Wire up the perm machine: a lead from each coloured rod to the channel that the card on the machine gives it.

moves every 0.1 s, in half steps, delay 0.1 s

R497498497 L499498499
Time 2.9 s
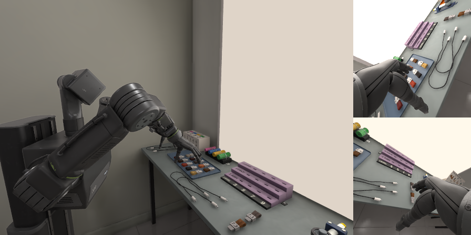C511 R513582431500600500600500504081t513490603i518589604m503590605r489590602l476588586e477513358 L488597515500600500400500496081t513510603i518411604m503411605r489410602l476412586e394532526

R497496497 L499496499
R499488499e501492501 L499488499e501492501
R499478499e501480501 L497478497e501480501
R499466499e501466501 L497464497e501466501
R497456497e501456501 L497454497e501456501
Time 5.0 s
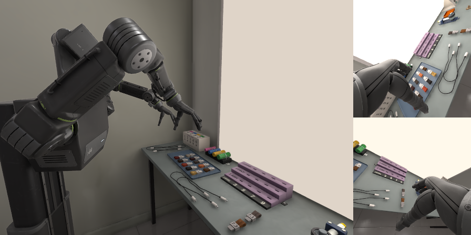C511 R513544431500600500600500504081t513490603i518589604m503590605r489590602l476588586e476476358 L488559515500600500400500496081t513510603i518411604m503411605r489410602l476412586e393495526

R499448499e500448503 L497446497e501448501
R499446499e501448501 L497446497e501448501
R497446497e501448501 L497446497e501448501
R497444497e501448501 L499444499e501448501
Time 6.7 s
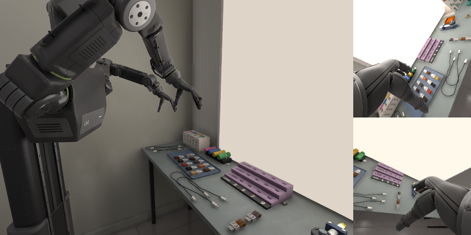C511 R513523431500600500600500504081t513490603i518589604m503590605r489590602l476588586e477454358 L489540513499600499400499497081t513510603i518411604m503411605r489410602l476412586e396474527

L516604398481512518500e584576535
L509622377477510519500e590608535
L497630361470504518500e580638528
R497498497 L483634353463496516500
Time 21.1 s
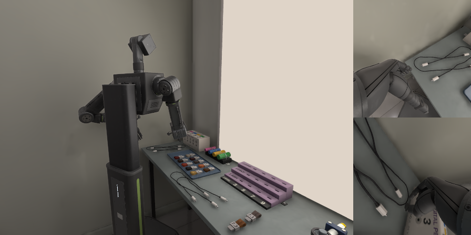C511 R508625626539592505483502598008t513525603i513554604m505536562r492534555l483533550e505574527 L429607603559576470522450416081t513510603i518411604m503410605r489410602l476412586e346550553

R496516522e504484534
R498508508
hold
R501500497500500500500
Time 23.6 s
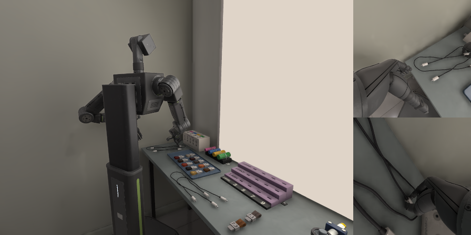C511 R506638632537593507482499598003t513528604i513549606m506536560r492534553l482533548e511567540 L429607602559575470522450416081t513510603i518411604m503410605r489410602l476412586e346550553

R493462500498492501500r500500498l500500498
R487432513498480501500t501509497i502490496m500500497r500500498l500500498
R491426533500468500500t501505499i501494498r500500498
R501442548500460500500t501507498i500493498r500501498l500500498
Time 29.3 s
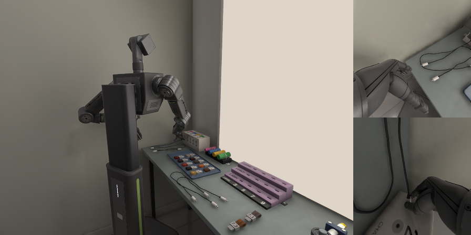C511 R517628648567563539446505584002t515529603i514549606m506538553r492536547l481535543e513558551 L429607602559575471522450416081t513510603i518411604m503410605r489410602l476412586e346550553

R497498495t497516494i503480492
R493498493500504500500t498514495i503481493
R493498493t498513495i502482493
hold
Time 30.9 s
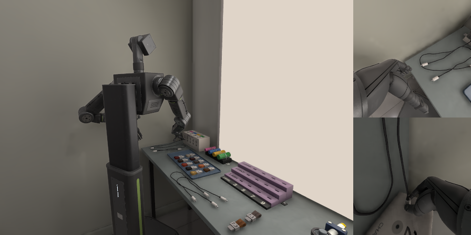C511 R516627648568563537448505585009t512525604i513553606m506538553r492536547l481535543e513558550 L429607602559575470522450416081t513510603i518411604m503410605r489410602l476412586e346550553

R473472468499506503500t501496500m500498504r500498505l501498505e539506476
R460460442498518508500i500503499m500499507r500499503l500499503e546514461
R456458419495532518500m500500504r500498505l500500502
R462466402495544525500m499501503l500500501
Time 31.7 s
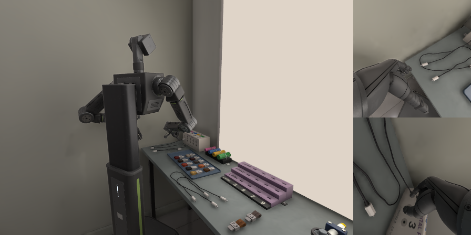C511 R506621625563576512480501598016t513520604i513559605m505537560r492534555l482533548e522565536 L429607602559575470522450416081t513510603i518411604m503410605r489410602l476412586e346550553

R498542443500528514500l501500502
R497534463
R498522480m500500501
R498510489501502502500l500500501
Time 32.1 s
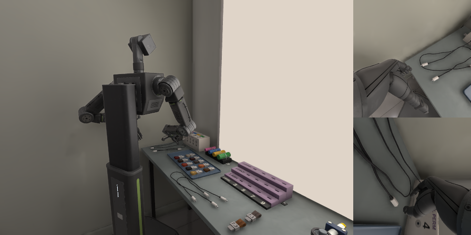C511 R506628615558582503495500600016t513520604i513559605m505537562r492534556l483533549e519570529 L429607602559576470522450416081t513510603i518411604m503410605r489410602l476412586e346550553

hold
R501500497
hold
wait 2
R501514497500494500500e507496503
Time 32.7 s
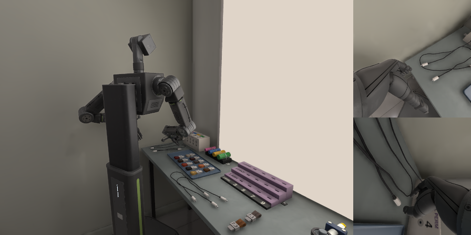C511 R505629615557582503495500600015t513520604i513559605m505537562r492534556l482533550e518570528 L429607602559575470522450416081t513510603i518411604m503410605r489410602l476412586e346550553

R502530496500486500500
R502544496
R502548496t500502500i500498500
R501540497t500504500i500496500
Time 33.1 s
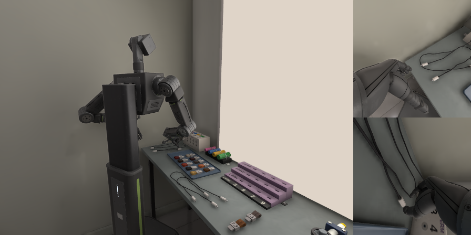C511 R506634615557582506490500599015t513520604i513559605m505537562r492534556l482533550e519570528 L429607602559576470522450416081t513510603i518411604m503410605r489410602l476412586e346550553

R501528497t500504500i500496500
R501514497t500504500i500496500
Rt500503500i500496500
Rt500503500i500496500
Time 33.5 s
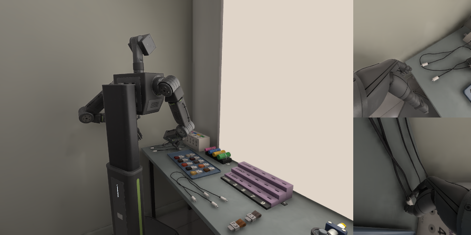C511 R506639615557582506489500599009t512524604i513555605m505537562r492534556l482533550e517570529 L429607602559575470522450416081t513510603i518411604m503410605r489410602l476412586e346550553

Rt500504500i500495500
Ri501494500
Rt500504500i501494500
Rt500504500i501493499
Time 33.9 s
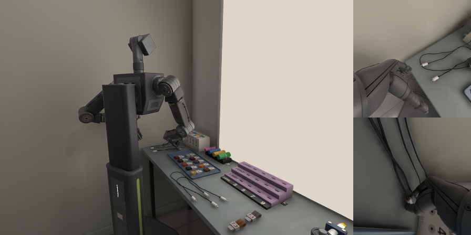C511 R505639615557582506489500599005t512527604i513553606m505537562r492534556l482533550e517570529 L429607602559575470522450416081t513510603i518411604m503410605r489410602l476412586e346550553

Rt501501500i501495499
Rt501505498i502491497m500500499r500500499l500500499
Rt501510496i502487495m500500497r500500497l500500498
R503492498501500502500t502513495i503485494
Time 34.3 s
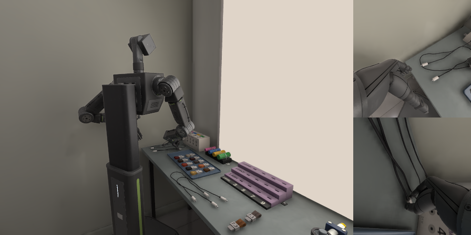C511 R506639615557582507489500599003t513528604i513551606m505537562r492534555l482533550e517570529 L429607602559575470522450416081t513510603i518411604m503410605r489410602l476412586e346550553

R506476498504500502500t501514496m500500497l501500498
R512446504512500504500t501512496i502489496m500500497r500500498l501500498
R522410507521500505500t500508498i500493498r500500498
R530378511529502514500t501507498i500494498m500500497r500500498l500500498e567482466
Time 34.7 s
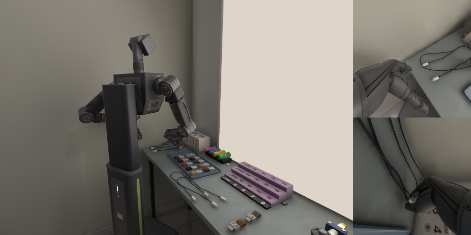C511 R507634616556582510489496599003t512528604i514549605m505537558r492534552l483533547e519570528 L429607602559575470522450416081t513510603i518411604m503410605r489410602l476412586e346550553

R538356513535502522500t502508498i501492498r500500498l500500498e579474460
R542344512536502531500t502510497i502490497m500500498r500500498e581468459
R546340514535502534500t502511496i502489496m500500498r499500498l500501498e576466462
R549340515534502532500t501513496i502487496m500500498e568464468
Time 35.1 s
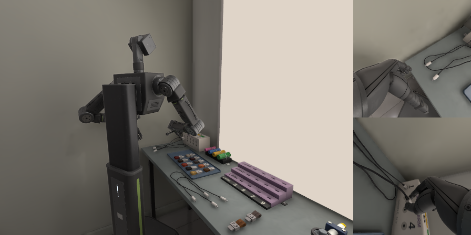C511 R512610618545586525492476597003t513528604i514550606m505537556r492534550l483533545e531567521 L429607602559575470522450416081t513510603i518411604m503410605r489410602l476412586e346550553

R553340517534504528500t501514495i501486495m500500498r500501498e562462477
R557342516534504521500m500501498r500501499l500501499e556460483
R560344517533504516500i502487495e553458488
R567350517531504510500r500501499e549456490
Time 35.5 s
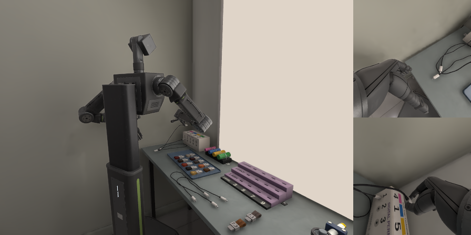C511 R521584622532586541499457590003t512528604i513549606m505538553r492534548l482534544e542560517 L429607602559575470522450416081t513510603i518411604m503410605r489410602l476412586e346550553

R576356516529504504500e547454494
R589368509527500494500e552448484
R605386498523496484500e558438468
R611432475515486475500
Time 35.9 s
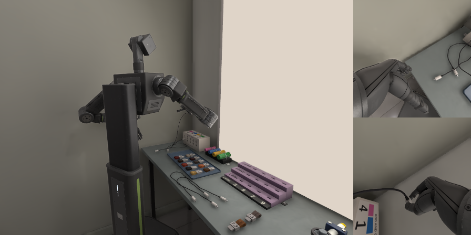C511 R534560625531578554501443582003t512528604i513549606m505538553r492535547l482535543e550552515 L429607602559575470522450416081t513510603i518411604m503410605r489410602l476412586e346550553

R607494444501478470500t502514495r499501499
R588556420487472470500
R567598407479472473500
R550618407474476477500t502509497i501491497
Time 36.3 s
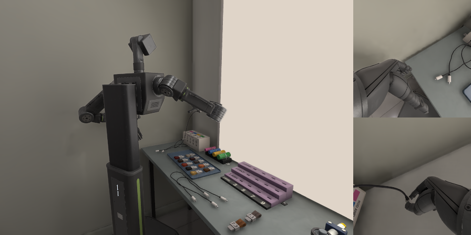C511 R551559617537573558481444581003t512528604i513549606m505538553r491536547l482535543e560542502 L429607602559576470522450416081t513510603i518411604m503410605r489410602l476412586e346550553

R537630409472480478500t502508498i501492498
R527632409471484479500t502507498i501494498m500500501r500500501
R517634408472486480500t501506498m500499501
R508632405470490482500r500500502l500500501
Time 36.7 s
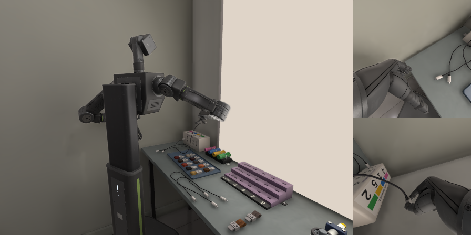C511 R558581601540576551465461585004t513528604i513550606m505538553r491536547l482535543e561537489 L429607602558576470522450416081t513510603i518411604m503410605r489410602l476412586e346550553

R496630403471490483500m500499501
R487628400471492483500m500500501
R477624397473494482500e479518463
R474616399474496484500t501508498e477520467
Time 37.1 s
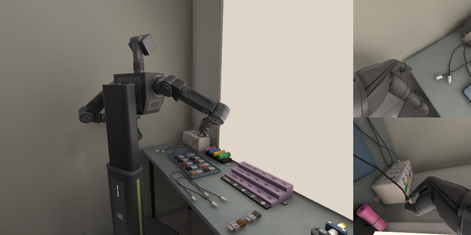C511 R558604584545579541457479588004t513528604i513550606m505537555r491536549l482535544e559539481 L429607602558576470522450416081t513510603i518411604m503410605r489410602l476412586e346550553

R470604404475496485500t500509498i501492498
R472586417479498490500t501510497i502490497m500500499r500500499
R477570431481500494500t500508498i501491498l500500499
R481550448484500499500t500507498i501492497
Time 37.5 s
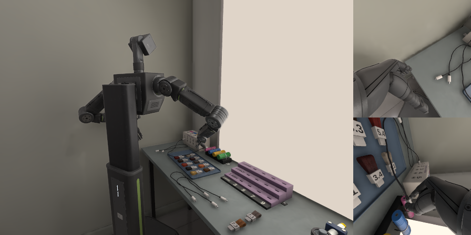C511 R554621568551580531454495589003t513528604i513550606m505537554r491536548l482535544e555543476 L429607602558576470522450416081t513510603i518411604m503410605r489410602l476412586e346550553

R485534464488500501500t500506499i501493498l501500500
R491520480t500506498m500500501r500500501
R495510489i501494498
hold
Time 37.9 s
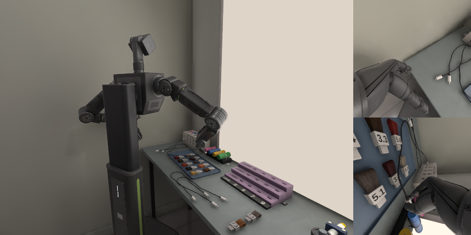C511 R552627562551582526454500589003t513528604i513550606m505537554r491536548l482535544e553544474 L429607602558576471522450416081t513510603i518411604m503410605r489410602l476412586e346550553

hold
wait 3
R498498501
R499498503
hold
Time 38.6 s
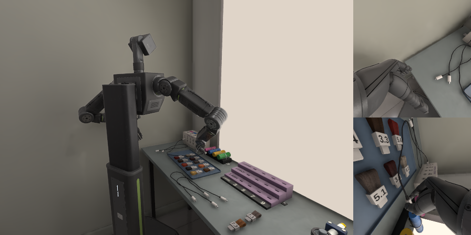C511 R551627562551582526454500589003t513528604i513550606m505537555r491536549l482535544e553544474 L429607602558576471522450416081t513510603i518411604m503410605r489410602l476412586e346550553

hold
hold
R508502504498496504500
R517502508497492507500
R524502510497492507500
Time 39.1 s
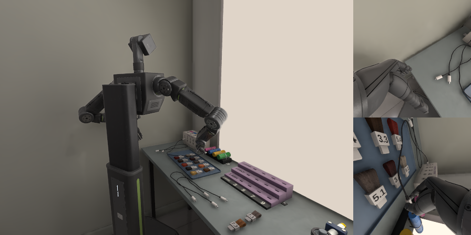C511 R552627563550582526454500589003t513528604i513550606m505537555r491536549l482535544e553544474 L429607602558576471522450416081t513510603i518411604m503410605r489410602l476412586e346550553

R522500511498494504500
R517500508
R515498507498496501500
R512500504500494500500
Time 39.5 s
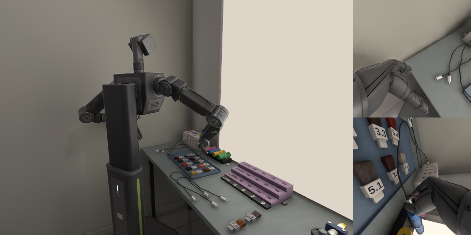C511 R555628565547584527450500587003t513528604i513550606m505537555r491536549l482535544e556542477 L429607602558576470522450416081t513510603i518411604m503410605r489410602l476412586e346550553

R511498505502492499500
R506502501505494489500
R501500502511498478500
R500502500516500470500t499508498i501492498
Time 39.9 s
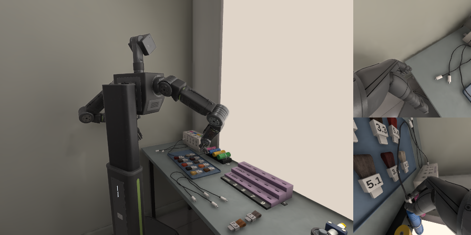C511 R557628565547584529447500585003t514528604i513550606m505537555r491536549l482535544e556541478 L429607602558576471522450416081t513510603i518411604m503410605r489410602l476412586e346550553

R499502498518502466500t498507498
R501502497518502466500t498506498i501493498
R501502497516504467500t497507498i501491497
R504502499511502478500t497505499i501493498
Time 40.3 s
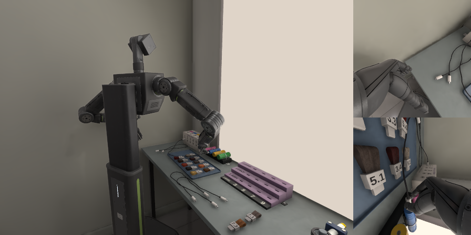C511 R557628566561571536447502585003t514529604i513551606m505537555r491536549l482535544e547550472 L429607602559576471522450416081t513510603i518411604m503410605r489410602l476412586e346550553

R508502502
Rt498507498i502492498
Rt498509497i502490497r500500499
Rt498510496i502489496m500500499l500500499
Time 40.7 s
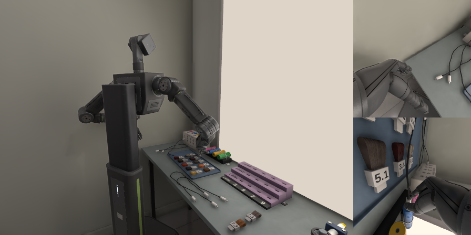C511 R558628565567563539448503585003t514528604i513550606m505537555r491536549l482535544e541555469 L429607602559576471522450416081t513510603i518411604m503410605r489410602l476412586e346550553

Rt498511496i501487495
Rt498512496i501486495m500500498r500501499
Rt498513496
R507500503t500519493i504480492
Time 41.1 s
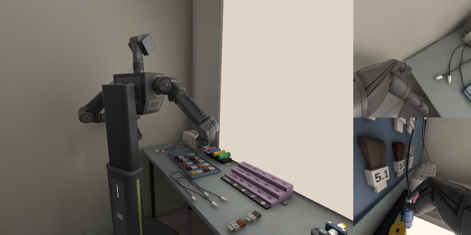C511 R558628565567563539448503585002t514529604i513550606m505537554r491536548l482535543e541555469 L429607602559576471522450416081t513510603i518411604m503410605r489410602l476412586e346550553

R512500504t500523490i505476489
R517500508500498500500i505475488
R522500507
R522500507r500500499
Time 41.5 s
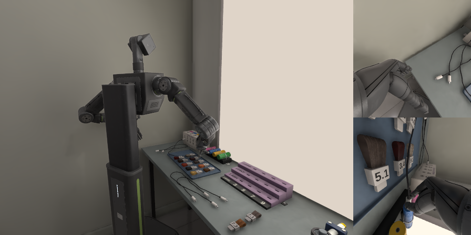C511 R558628566567563539448503585001t514530604i513550606m505537553r492536548l482535543e541555469 L429607602559575471522450416081t513510603i518411604m503410605r489410602l476412586e346550553

hold
R513500505
hold
hold
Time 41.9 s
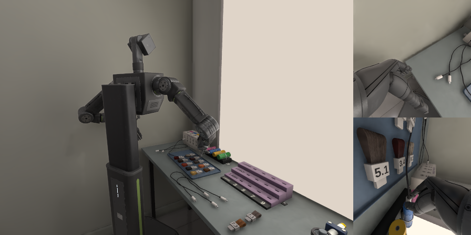C511 R559628566567563540447503585001t514530604i513550606m505537553r492536547l482535543e542555470 L429607602559575471522450416081t513510603i518411604m503410605r489410602l476412586e346550553

R507500503t498520492i504476489m500501500
R501500502t498518493i504479491
R496500501500502500500t497516494i503480492
R492500498t497515494i503482492
R493500497500502500500t498514495i503483493
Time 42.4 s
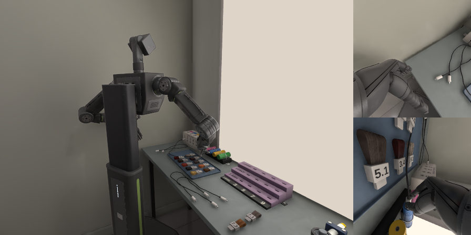C511 R559628566567563539448503585002t513529604i514550606m505538553r492536547l482535543e541555470 L429607602559576471522450416081t513510603i518411604m503410605r489410602l476412586e346550553

hold
Rt499512496i503486495
R496498498t499508498i502490497
Rt499510497i502489497
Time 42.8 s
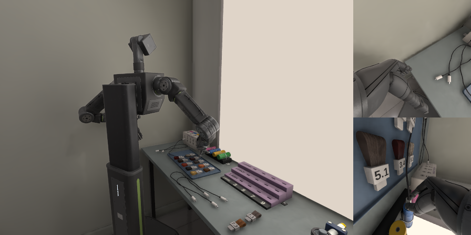C511 R559628566568563539448503585003t512529604i514550606m505538553r492536547l482535543e541555469 L429607602558576470522450416081t513510603i518411604m503410605r489410602l476412586e346550553

Rt499511496i501488496
Rt500512496i502487495 Lm500501500
Li498500500m500513500r500507501l500501501
Li497500500m500540488r500532497l501517506
Li496500500m501547471r501553476l505544499
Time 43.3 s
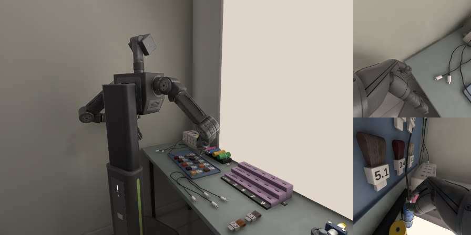C511 R559628566568563539448503585003t512529604i514550606m505538553r492536547l482535543e541555469 L429607602558576470522450416081t513510603i517411604m503413605r489411602l476412586e346550553

Li497500500m502537460r502548460l506553476
Li498500500m502517468r502525458l504537460
Lr501505474
Lr500500492l500499485
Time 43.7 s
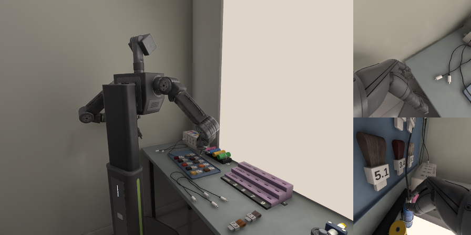C511 R559628566568563539448503586003t512529604i514550606m505538553r492536547l482535543e541555469 L429607602558576470522450416061t513510603i513411604m505462568r491467567l482467568e346550553

Lm500500498r500500497l501499495
R497498499t500506498i500494498 L504498499504500502500t500495501i500505501r500500498
R500498500t501500500i500499500 L514494500509500506500t500489501i500511501
Rt500499500i500501500 L533498499519500514500t500488501i500511501l500500499
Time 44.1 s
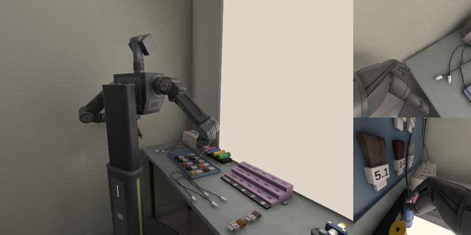C511 R559628566568563539448503586003t512528604i514550606m505538553r492536547l482535543e541555469 L429607602558576471522451416059t513510603i513412604m505464562r492467556l482467551e346550553

Rt500499500i501502500 L553508500529502521500t500487500i500512500
R499498498t499498500i500502500 L572524502538502527500t500488500i500513500
R496496498t500497500i500503500 L582540502543502531500t500488500i500513500
R490490490t500501500i499493500m500498510r500498509l501498507 L586556502542500529500t500487500i500512500
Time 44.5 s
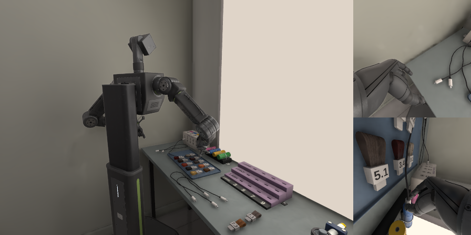C511 R559628566568563539448503585007t512526605i514552606m505538553r492536547l482535543e541555469 L437608603549585482526466410036t513494604i513428605m505463562r492466555l482467550e356560550

R482478478t501501500i500493499 L582570502539500529500t500489500i500505500e606562478
R473462453501506502500i500491499r500498507l500499506 L570574500533502523500i500505500
R463446426498514504500t500504499i501492497m500501502l500500502 L553572500524502517500t500498500
R459436402497526507500t501509497i502490496m500501498r500500499l500500499e517422433 L536558499516502509500t500499500i500504500
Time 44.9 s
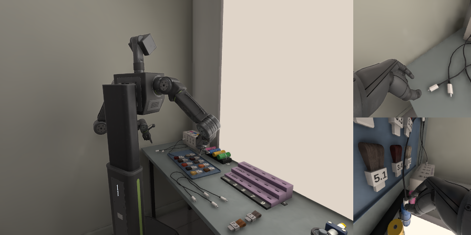C511 R556625562568563538449503586003t513526605i513548606m505536562r492534555l482533549e542552466 L450620604534594503529492405018t513481605i513438605m505463562r492466555l482467550e374571546

R463432387495534511500t501510497i502491496m500500497r500500497l500500498e521408435 L519542499t501486496i501516496m500500498r500500498l500500498
R471434379496542515500t500499501i500502502m500500501r500500501l500500501e521402442 L508526502t500496499i500504499m500500501r500499500l500500499
R477438375497546517500t499500502i499501502r500500501l500500501e524396454 L501514502500500500500t500502500i500498500m500500501r500500501l500501500
R483444373497550517500t499501501r500500502e531396474 Li499492502r500500501l500500501
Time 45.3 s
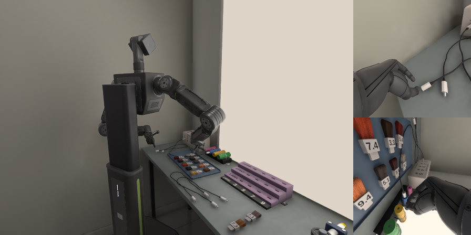C511 R551614544569568525464502593000t513531603i515541604m505537560r492534554l482533549e545537455 L455628604530595509529500404004t513473603i514450603m505463561r492466554l482467549e381574546

R488450373500552517500t500504500e543390495
R490456373500552517500t500506500
R493462374501550516500
R494470378501548516500t501504499i501496499
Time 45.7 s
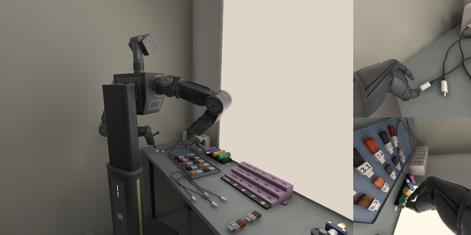C511 R548606522565576505492500600000t512532605i514543605m505537563r492534555l482533550e552519453 L455629604530595509529500404015t513480604i513442605m505463563r492466555l482467550e381574546

R494476385502542513500t501505498i501494498m500500498r500500498l500500499
R495482404501532509500m500500497l501500498e522458529 Le498500501
R493490430502522506500t501505498r500500497e508478512
R495494457m500500497l501500498e502488499
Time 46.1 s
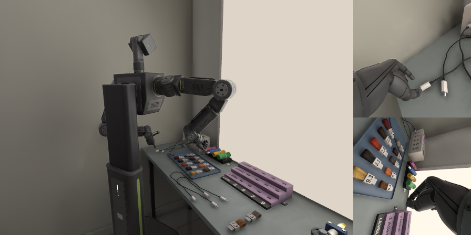C511 R547602502558581491516500599000t512533605i514542605m505537561r492534554l482533549e559506460 L455629604530595509529500404015t513480604i513442605m505463563r492466555l482467550e381574546

Rr500501498
R497498492m500500498l500501499
Rr500501499l500501499
hold
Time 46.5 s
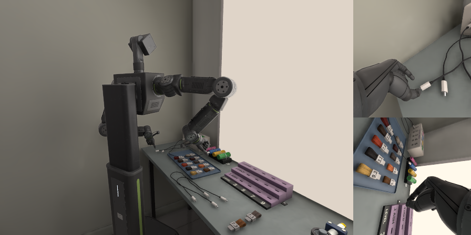C511 R547601496556582488522499598000t512534604i514542605m506537558r492534552l482533547e559505461 L455629604530595509529500404015t513480604i513442605m505463563r492466555l482467550e381574546

Rr500500499
Rt501504498i501496498
hold
L497500502
Ri501496499 L495500503
Rt500504499
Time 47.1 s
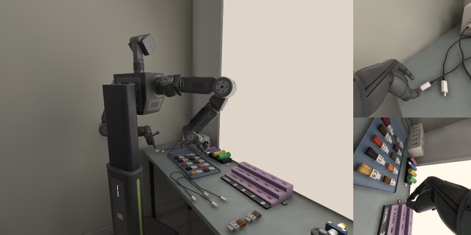C511 R547601496556582488522499598000t513533604i514542605m506537558r492534551l482534546e559505460 L455629604530595509529500404015t513480604i513442605m505463563r492466555l482467550e381574546

L497500502
hold
hold
L509506503
Ri500497499 L520512508500502500500
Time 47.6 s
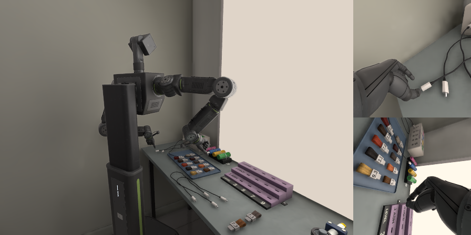C511 R547601496556582488522499598000t512533604i515542605m506537558r492534551l482534546e559505460 L455629605530595509529500404015t513480604i513442605m505463563r492466555l482467550e381574546

L531526510e525514526
R498500501 L532536512501504502500e524514542
L523542509e519512538
L512540506t500498500i500502500
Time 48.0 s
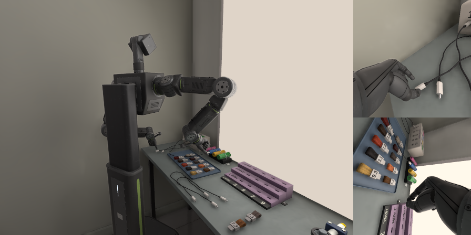C511 R547601496556582488522499598000t512533604i515542605m506537558r492534551l482534546e559505460 L459632606530595509528500404015t513480604i513442605m505463563r492466555l482467550e384576550

L504532502t500495500i500505500
L501520502
Lt500496500i500505500
L497504499t500497500i501505500
